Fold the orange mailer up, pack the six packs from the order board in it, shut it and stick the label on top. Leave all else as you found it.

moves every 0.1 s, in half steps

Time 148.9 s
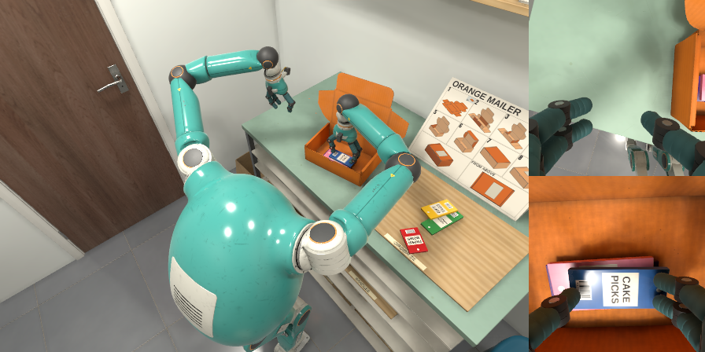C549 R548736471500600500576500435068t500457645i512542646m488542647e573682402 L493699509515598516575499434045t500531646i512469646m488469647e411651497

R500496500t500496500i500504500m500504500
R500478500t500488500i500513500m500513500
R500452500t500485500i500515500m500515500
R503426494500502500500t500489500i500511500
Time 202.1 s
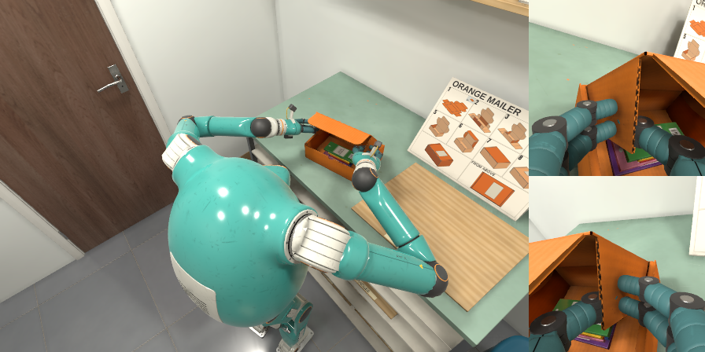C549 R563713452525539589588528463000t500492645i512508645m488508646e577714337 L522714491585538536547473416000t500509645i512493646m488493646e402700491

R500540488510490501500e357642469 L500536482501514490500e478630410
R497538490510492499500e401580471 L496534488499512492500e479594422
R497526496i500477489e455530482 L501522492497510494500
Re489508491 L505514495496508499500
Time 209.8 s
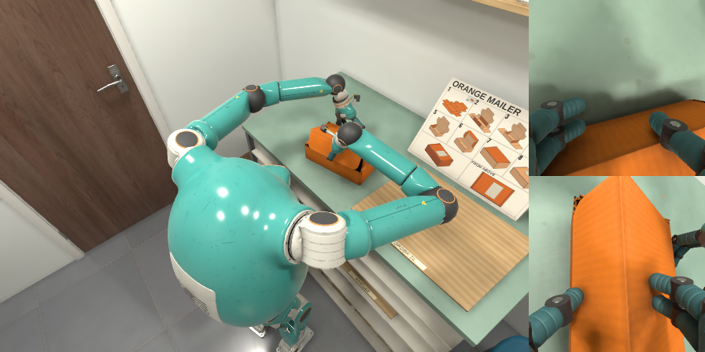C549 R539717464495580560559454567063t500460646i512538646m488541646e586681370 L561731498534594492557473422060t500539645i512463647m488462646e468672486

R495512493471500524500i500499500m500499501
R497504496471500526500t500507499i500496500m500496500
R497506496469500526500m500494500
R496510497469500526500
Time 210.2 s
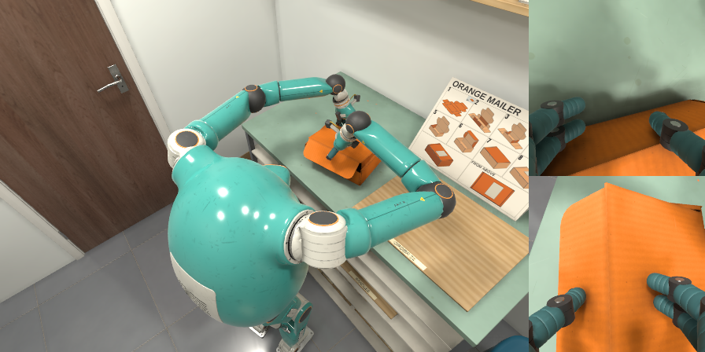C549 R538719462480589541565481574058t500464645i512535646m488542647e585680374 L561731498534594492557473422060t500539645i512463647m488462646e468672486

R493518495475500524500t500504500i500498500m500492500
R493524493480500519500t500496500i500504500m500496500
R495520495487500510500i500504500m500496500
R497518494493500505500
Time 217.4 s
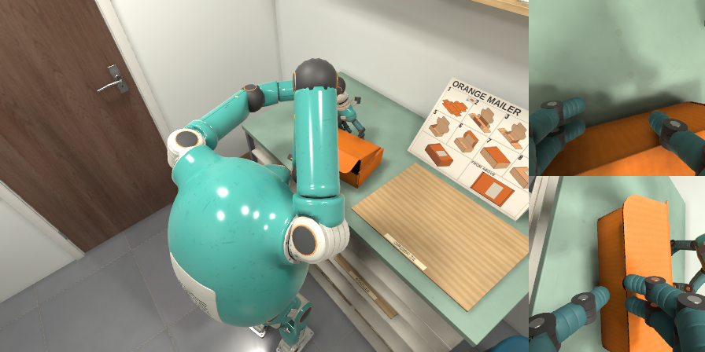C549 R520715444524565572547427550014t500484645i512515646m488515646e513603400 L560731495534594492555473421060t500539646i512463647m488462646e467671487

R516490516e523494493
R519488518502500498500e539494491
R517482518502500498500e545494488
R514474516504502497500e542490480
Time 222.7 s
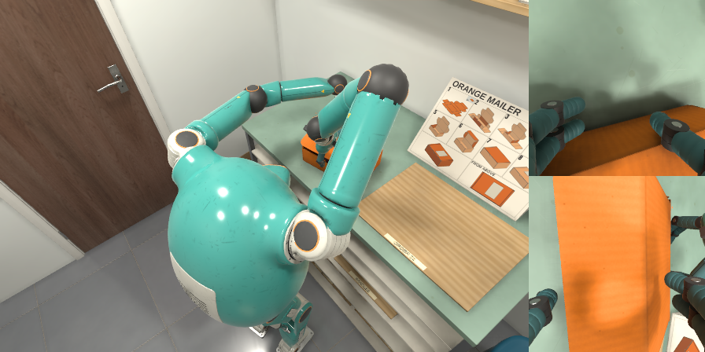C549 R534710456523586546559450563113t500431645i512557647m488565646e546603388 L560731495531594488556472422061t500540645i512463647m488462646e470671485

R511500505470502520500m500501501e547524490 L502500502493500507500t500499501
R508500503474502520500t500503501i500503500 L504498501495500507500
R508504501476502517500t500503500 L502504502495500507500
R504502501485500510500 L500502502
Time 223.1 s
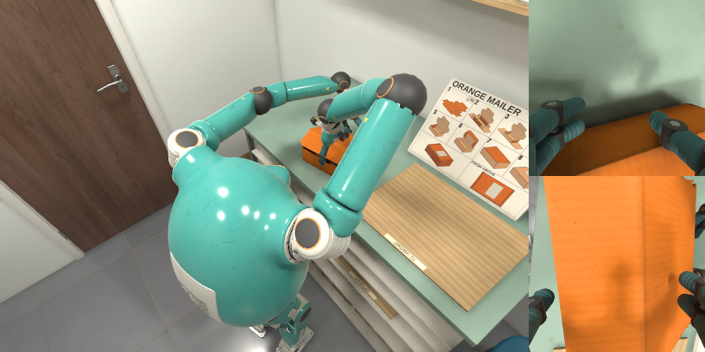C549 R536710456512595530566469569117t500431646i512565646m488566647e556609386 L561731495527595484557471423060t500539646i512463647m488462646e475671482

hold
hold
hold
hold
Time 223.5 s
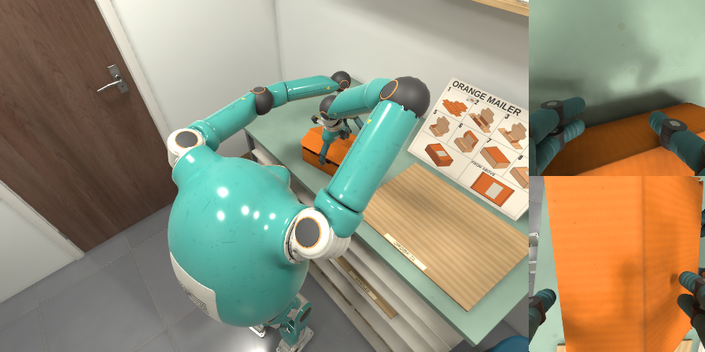C549 R536710456510596526566474570116t500433645i512566647m488566647e557610387 L561731495526595484558471424060t500539646i512463647m488462646e475671481

hold
L500502498
R500502498 L500504498
hold
hold
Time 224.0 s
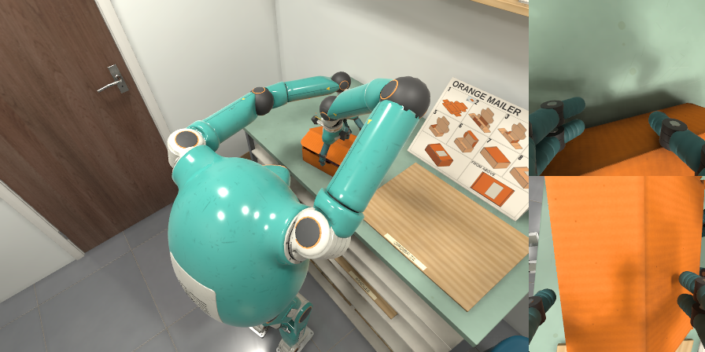C549 R536710456510596526566474570116t500433645i512566647m488566647e557610387 L561731495526595484558471424060t500539646i512463647m488462646e475671481

hold
R505492505491500507500 L495498495
R507486507484500514500 L488496489
R512496511485500512500 L491498493
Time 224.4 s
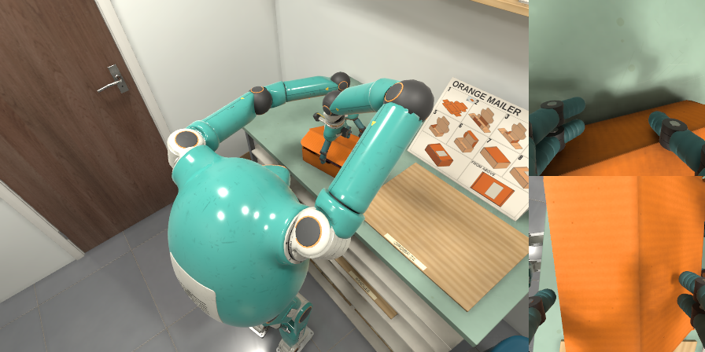C549 R536709456506597522567479571116t500433645i512566647m488566647e560613386 L560731494526595484558471423060t500539646i512463647m488462646e473671483

R514512512493500507500
R514518516 L500500498
R517518518502500498500t500502501
R519516522505500495500
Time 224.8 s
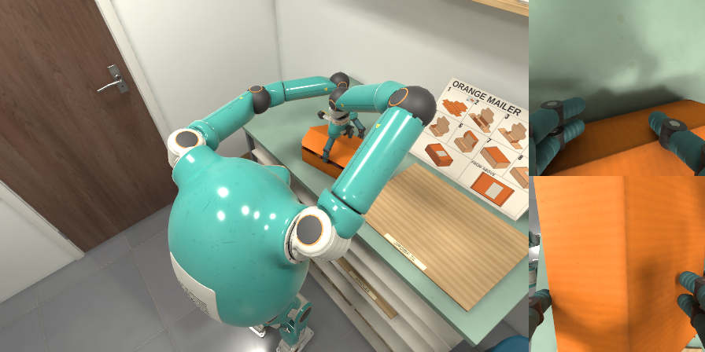C549 R540712459502598517568486572118t500431645i512566647m488566647e562618389 L559731493526595484558471424059t500539646i512463647m488462646e472671483

R519516522509500493500
R521512521513500488500t500504501e485492508
R519508522514500486500t500505501e479484509 Lt500501499
R519510522516500486500t500506501e477486511
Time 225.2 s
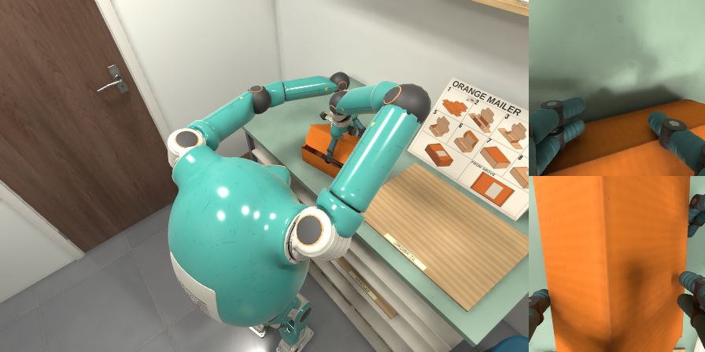C549 R543714463508597524566477571118t500430645i512566647m488566647e559617391 L559730493526595484558471424059t500538646i512463647m488462646e472671483

R517516518515500488500
R510508511509500493500t500506502
hold
R502500502502500498500 Lt500502500
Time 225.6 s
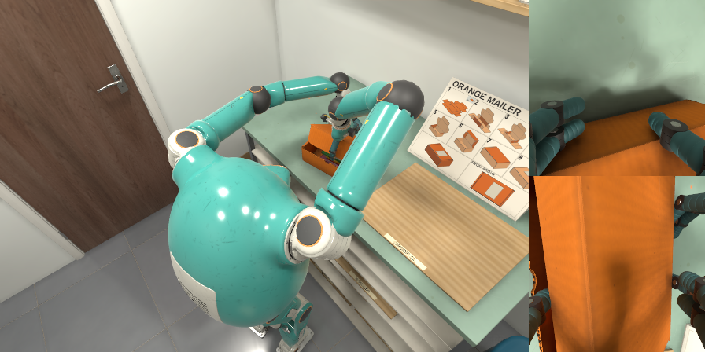C549 R546716466515594531565467569115t500434646i512566647m488566647e557616392 L559731493526595484558471424059t500539645i512463647m488462646e472671484

R500500500t500504501 Lt500502501
hold
hold
Ri500491500m500492500
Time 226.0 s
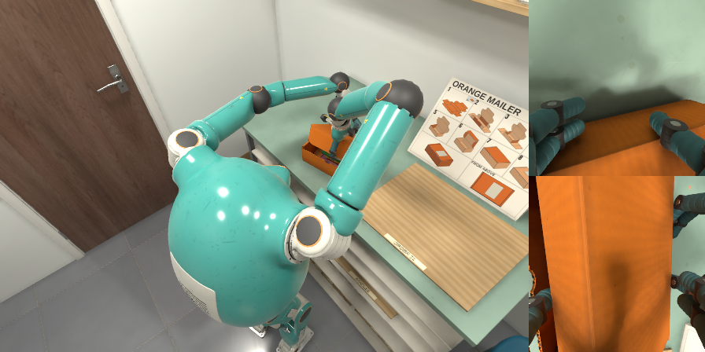C549 R546716466515594532564466569114t500434646i512566647m488566647e557616392 L559731493526595484558471424060t500540646i512463647m488462646e472671484

Ri500479503m500480503
Ri500476503m500476503
Ri500477501m500476501
Ri500478500m500478500
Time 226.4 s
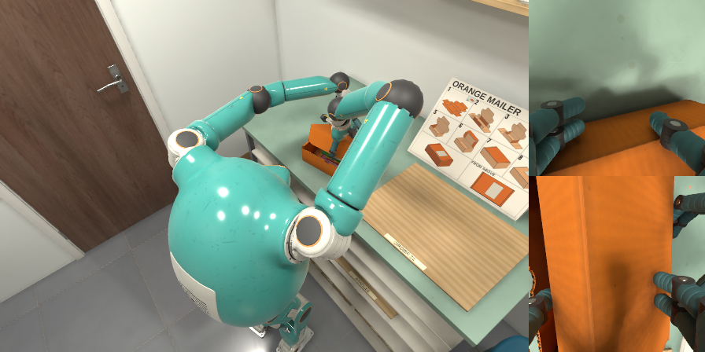C549 R546716466515593532564466569090t500434646i512541649m488542649e557616392 L559731493526595484558471424061t500540646i512463647m488462646e472671484

Ri500479498m500479498
Ri500478497m500477497 Lt500500499
Ri500477495m500477495 Lt500499500
Ri500478494m500478494 Lt500499500
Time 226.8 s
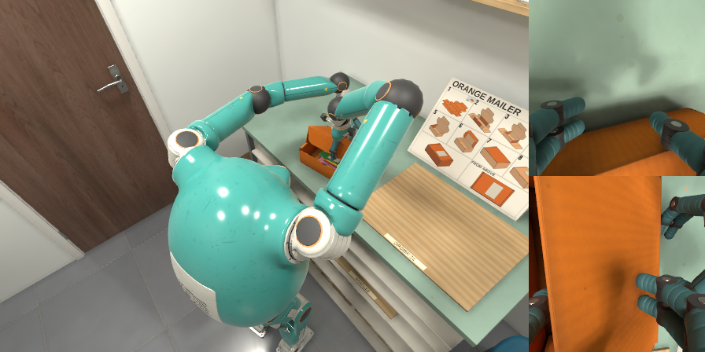C549 R546715467516593533564465568077t500432645i512526648m488527648e556615392 L559731493526595484558471424061t500540645i512463647m488462646e472671484

Ri500480494m500480495
Rt500506501i500487497m500487497
Rt500506501i500493499m500493499
hold
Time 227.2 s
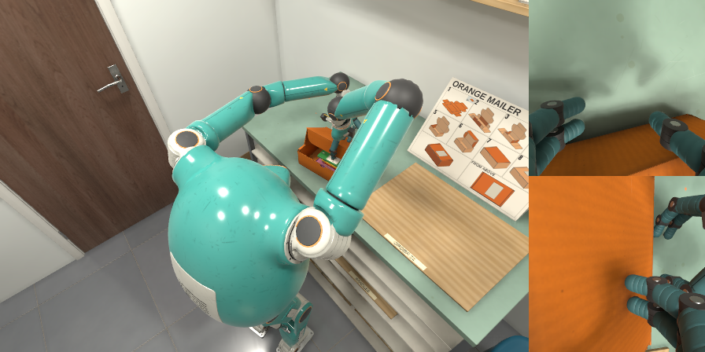C549 R546715467516593533564465568065t500434645i512516646m488517646e556615392 L559731493526595484558471424060t500539646i512463647m488462646e472671484

hold
Rt500496501i500502500m500502500
Rt500498502i500503500m500504500
Rt500503504i500505500m500505500
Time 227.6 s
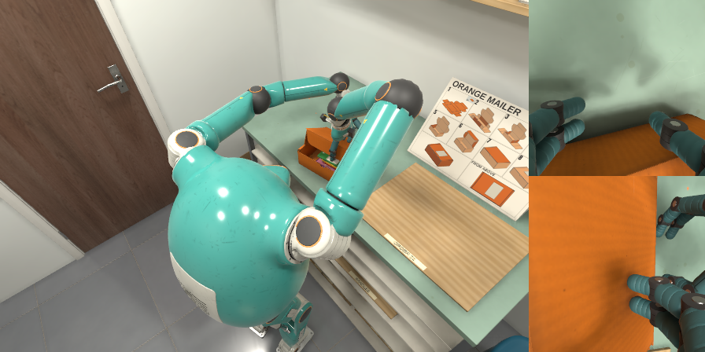C549 R546716466516593532564465568073t500429646i512519646m488520646e556615392 L559731493526595484558471424060t500539646i512463647m488462646e472671484

Rt500505504
Rt500503502i500500499m500500499
Rt500495499i500495499m500495499
Rt500487494i500491498m500490498
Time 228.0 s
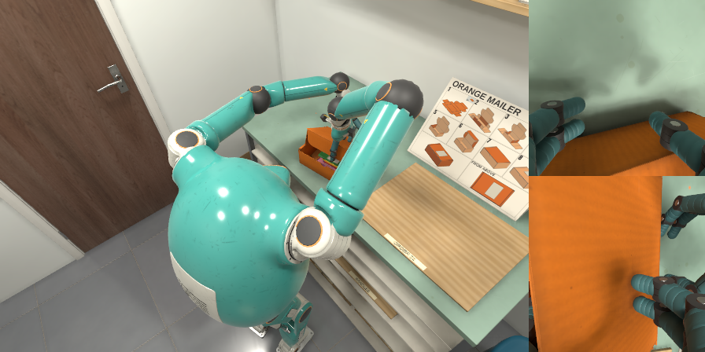C549 R546716466515593532564466569077t500427647i512521646m488522646e556615392 L559731493526595484558471424060t500539646i512463647m488462646e472671484

hold
hold
Rt500493497i500499500m500498500
Rt500499500i500499500
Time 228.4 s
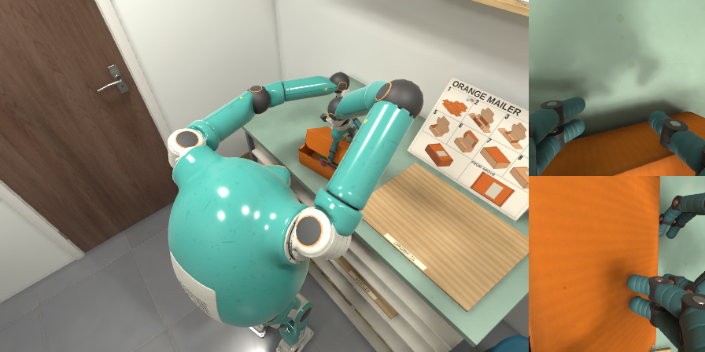C549 R546716467516593532564466568088t500413640i512518646m488519646e556615392 L559731493526595484558471424060t500539646i512463647m488462646e472671484

Rt500502502i500499501
Rt500507504i500498500m500497500
R500504500i500496500m500495500
R498508498495500505500t500504502i500495499m500494499
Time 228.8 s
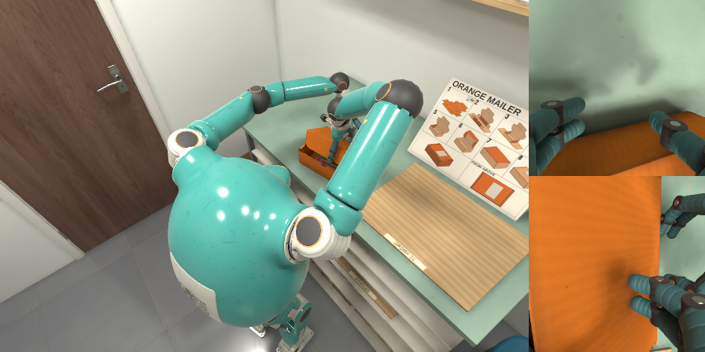C549 R546716466516594532564466568086t500416642i512519647m488520647e556615392 L559731493526595484558471424060t500539646i512463647m488462646e472671484

R496514497491500509500
R495520495487500512500
R495520495486500514500t500495497i500498498m500497498
R496520497484500516500i500496497m500495497
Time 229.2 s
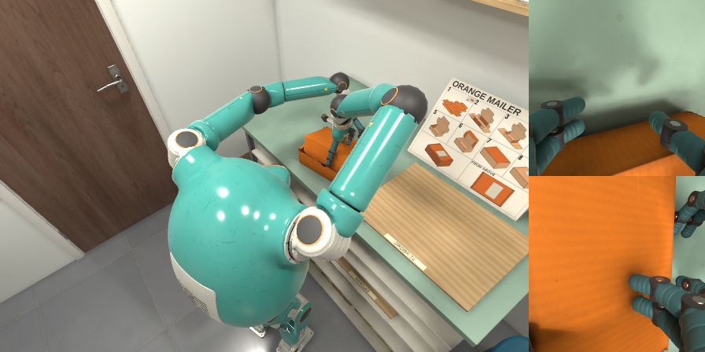C549 R545718465508597524567476571092t500411639i512519646m488522646e560619393 L559731493526595484558471424060t500539646i512463647m488462646e472671484

R497518496486500516500t500498499i500495496m500492496
R497516496486500514500t500503502i500495497m500489496
R496516497486500514500t500506504i500498500m500486497
R496518497486500514500t500507504i500502502m500486498
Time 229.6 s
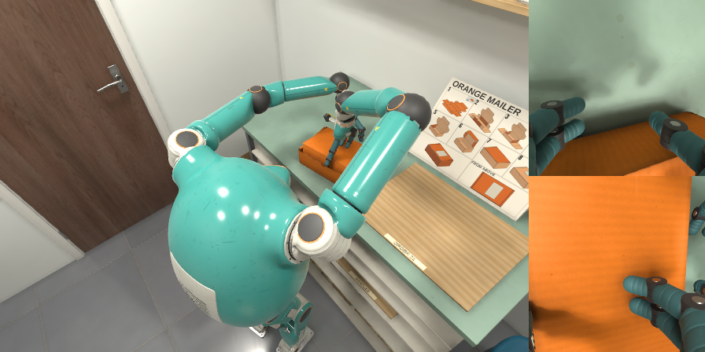C549 R544721465499599515568490572085t500413640i512514644m488515644e563626394 L559731493526595484558471424060t500539646i512463647m488462646e472671484

R497516496486500516500
R500514498486500514500t500498499i500503502m500508504
R500514498488500514500t500495497m500518506
R500510500491500509500t500496498m500522506
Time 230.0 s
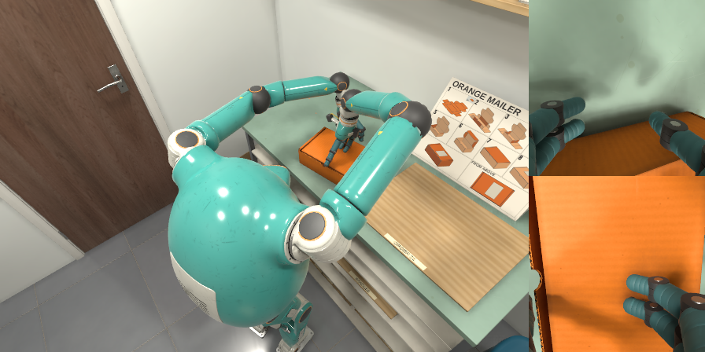C549 R544723464490599506569503573087t500412639i512517646m488514645e566633395 L559730493526595484558471424060t500539646i512463647m488462646e472671484

Rt500499500m500523505
Rm500522504
Rm500522504
Rm500517503
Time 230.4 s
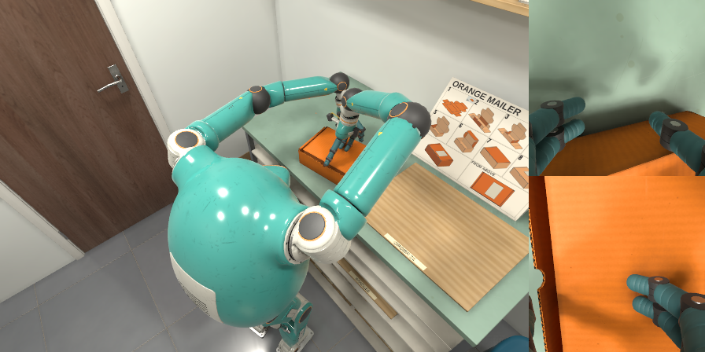C549 R544722464489599505569503572091t500413640i512517646m488523646e566633396 L559731493526595484558471424060t500539646i512463647m488462646e472671484

R502506502t500513505i500502500m500497500 L499498504
R502490502t500524506i500502501 L492478513
R504470499e497480490 L481454527
R511442488502500500500t500517501 L465430537502506498500
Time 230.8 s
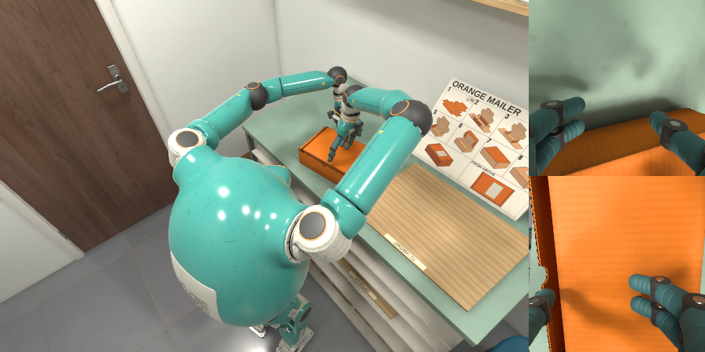C549 R545718464489599505569503572068t500435646i512519647m488520646e566631395 L556724497526595484557471423060t500539646i512463647m488462646e470669485

R522432471503502496500t500516500 L451420539505516495500
R550450439505504491500t500521500 L439440526511534492500
R577468411504504487500t500519500e538450404 L433464513515550490500
R591478395506506485500t500515500e538454390 L430476505519558489500
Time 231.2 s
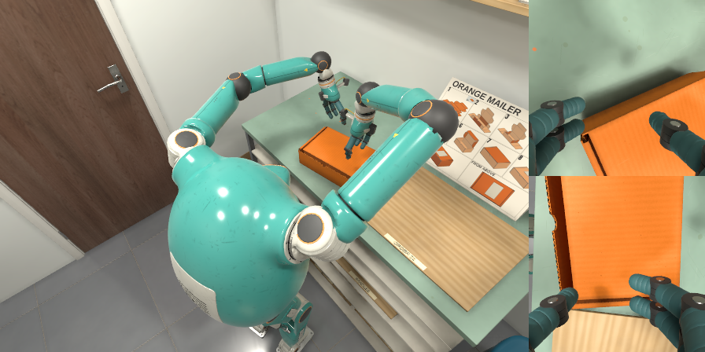C549 R557708449497599510571495570046t500457646i512519647m488519646e571621380 L543712502528595485531476408060t500539646i512463647m488462646e456663494

R591480395508506483500t500512500e533464385 L430474503521558489500
R589480395506506483500t500512500e527474381 L430474503518558487500
R589480395506506483500t500512500e522486378 L430476503518558487500
R589480395506506483500t500513500e525508370 L430476505518558487500
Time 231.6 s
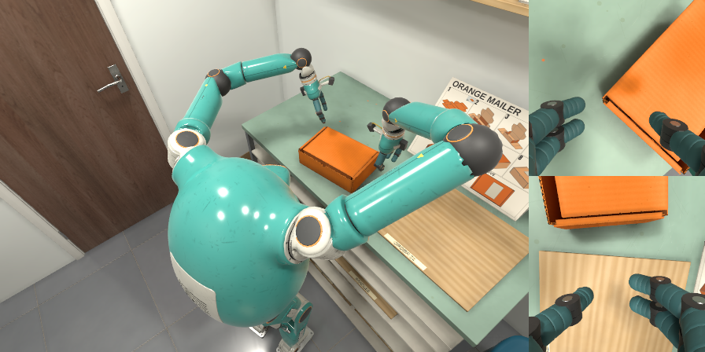C549 R576703427510598516572482567031t500471646i512519647m488519646e577615354 L528706503531594488488491401060t500539646i512463647m488462646e439661499

R591482395506508485500t500503499i500497499m500497500e524528364 L432478505519558489500
R591484395506508483500t500511496i500490496m500490497e520548364 L432480503519556489500
R593482397508508481500t500503499i500498499m500499500e504550366 L436474503518554487500
R593488399508508481500t500511497i500494498m500495498 L442480504517550490500
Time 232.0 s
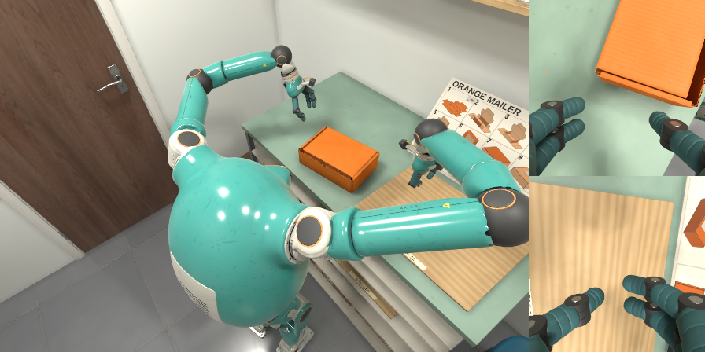C549 R596700404523595521573469561017t500480644i512514645m488514645e581624324 L514701504535593488449508414060t500539646i512463647m488462646e422659501

R596492402509508479500t500499502i500505502m500505502 L450480505513542492500
R600502406511510474500t500501500i500501500m500501500 L462490503509532495500
R607506409512512472500t500497502i500505502m500505502 L472492502507524495500
R607512413514512468500m500503501 L482496500504516497500
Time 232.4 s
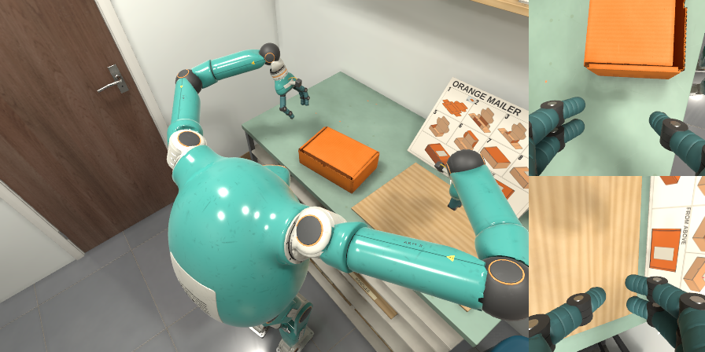C549 R618700384541587526570451552019t500481645i512517646m488517646e576637300 L506699504536592487432517428060t500539646i512463647m488462646e413658500

R608518417516512466500i500503501 L490496501502508500500
R608522421518512465500
R613524422517512463500
R614526428517512463500e483504480 L502500500500500500500
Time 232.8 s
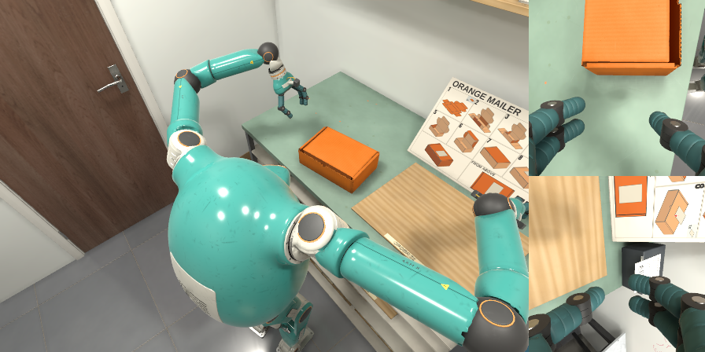C549 R642705367565570531558429539022t500480645i512519647m488519647e568645288 L505698504536592487431517430060t500539646i512463647m488462646e412658500

R605526438518512467500e498490500
R572524466513506478500 L500502502
R536518495507502489500
R521512509
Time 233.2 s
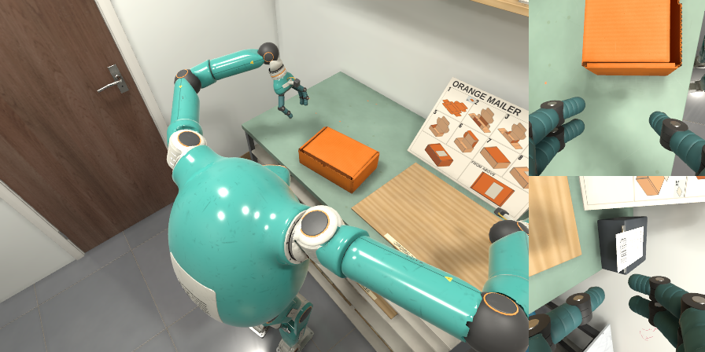C549 R656709361575557533549418531022t500480645i512519647m488519647e569643289 L506699504536592487431517430060t500539646i512463647m488462646e412658500

R517514510501500496500
R519514508503500496500
R519514506503502496500
R521512505503502496500
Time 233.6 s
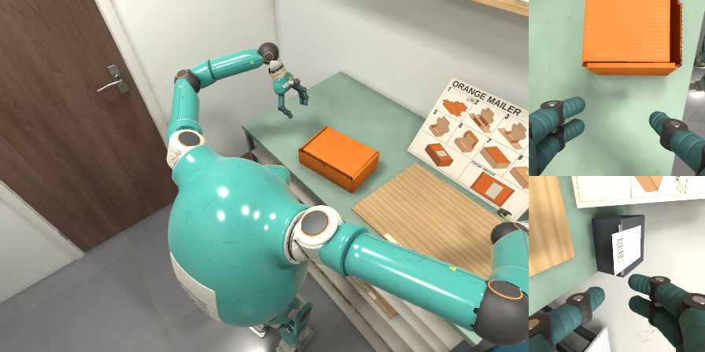C549 R660711362577555534547417529022t500480645i512519647m488519647e573643293 L506699504536592487431517430060t500539646i512463647m488462646e412658500

R521514505501500496500
R519514508502500498500
R513512508502500498500e514504516
R509510507e508516503 Le496494499
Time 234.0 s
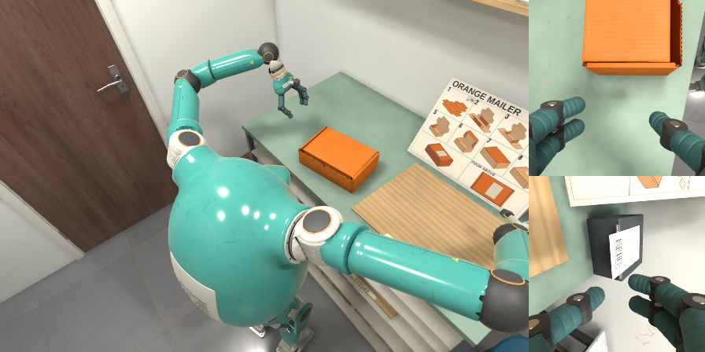C549 R664713364578552535545415528022t500480645i512519647m488519647e576643298 L506699504536592487431517430060t500539646i512463647m488462646e412658500

R506510503502500498500e506522497
R509510505
R509518507
R509516507502500500500e506524501
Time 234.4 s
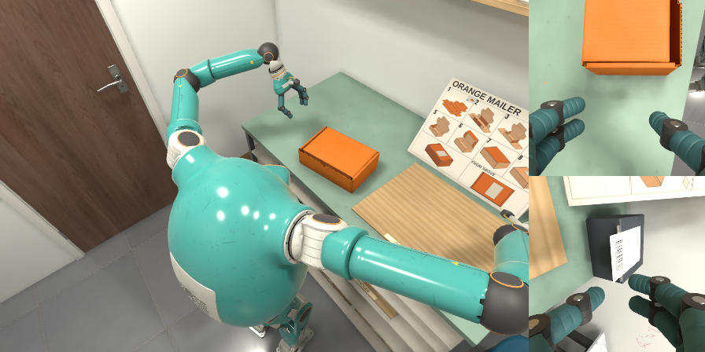C549 R666715365578551535544414528022t500480645i512519647m488519647e577646298 L505699504536592487431517430060t500539646i512463647m488462646e412657500

R508510503e501522496
R506508503502500498500
R509504505
R509506505
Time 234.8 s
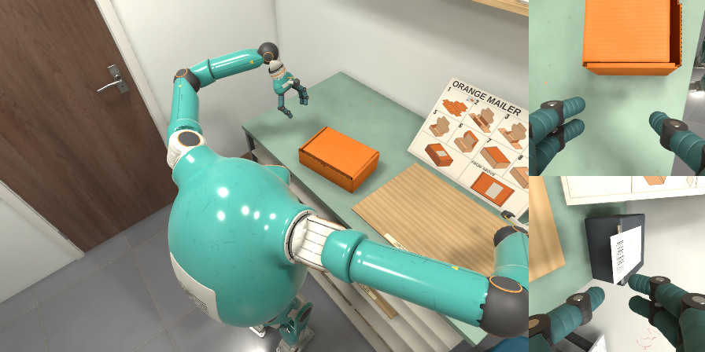C549 R667717366579550535543414527022t500480645i512519647m488519647e578649298 L505698504536592487431517430060t500539646i512463647m488462646e412657500

hold
L500500500
hold
R500500500
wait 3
L500498500
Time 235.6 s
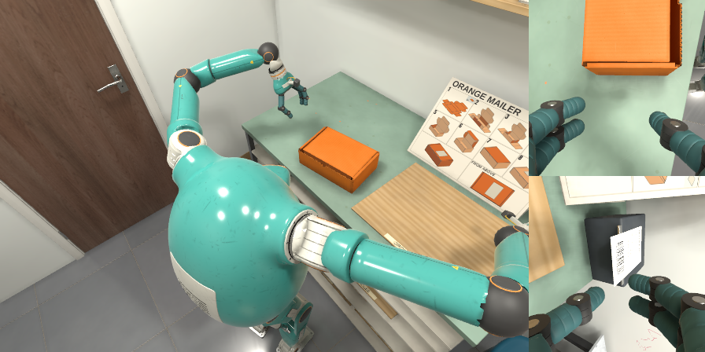C549 R668717366579550535543414527022t500480645i512519647m488519647e578650298 L505699504536592487431517430060t500539646i512463647m488462646e412657500

hold
hold
hold
R511512509502502498500t500492500i500509500m500509500e508530499
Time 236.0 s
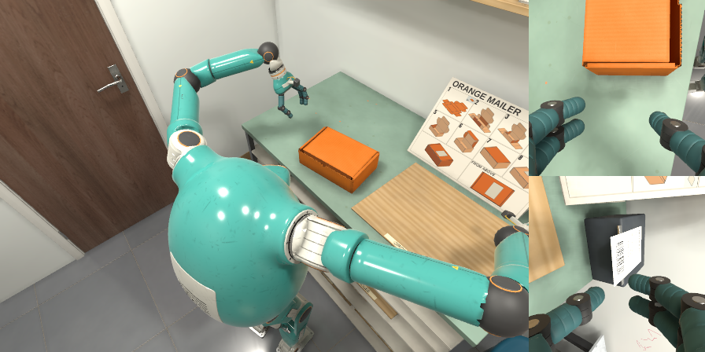C549 R668717366579550535543414527022t500480645i512519647m488519647e578650298 L505698504536592487431517430060t500539646i512463647m488462646e412657500

R523526519503502496500t500491500e515562504
R533540524e518580512
R538548527501500496500e517588518
R538522527e513564520
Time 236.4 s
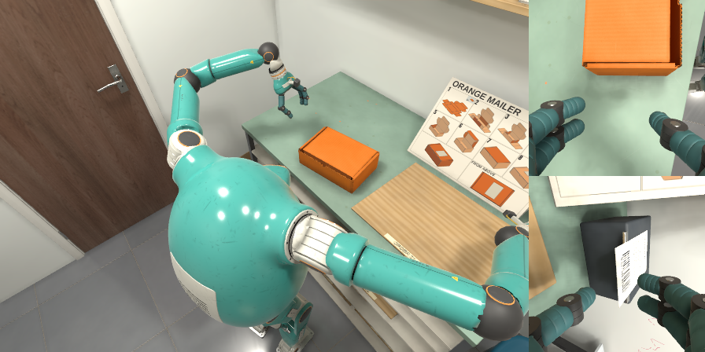C549 R675725372581547536540412525039t500471645i512527647m488527647e582666300 L506698504536592487431517430060t500539646i512463647m488462646e412657500

R529516520502500498500
R527504519
R522504515
R513502510
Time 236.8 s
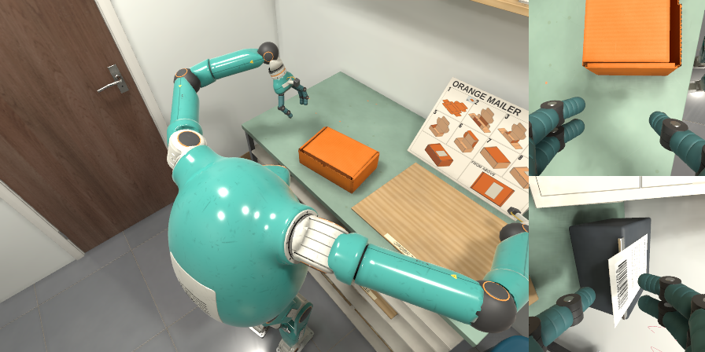C549 R681727376581546536539411525040t500471645i512528647m488528647e584672305 L505698504536592487431517430060t500539646i512463647m488462646e412657500

hold
hold
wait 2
Rt500504500i500496500m500495500
Rt500505500i500495500
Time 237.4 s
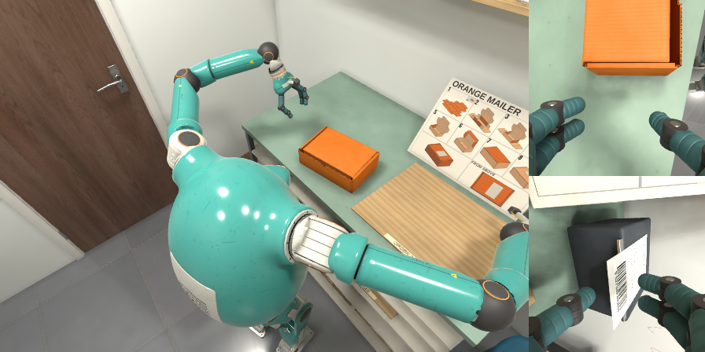C549 R681726376581546536539411525038t500472645i512527647m488527647e584672306 L506698504536592487431517430060t500539646i512463647m488462646e412657500

Ri500495500m500495500
Rt500505500i500495500m500494500
Rt500505500i500495500m500495500
Rt500505500i500495500m500495500
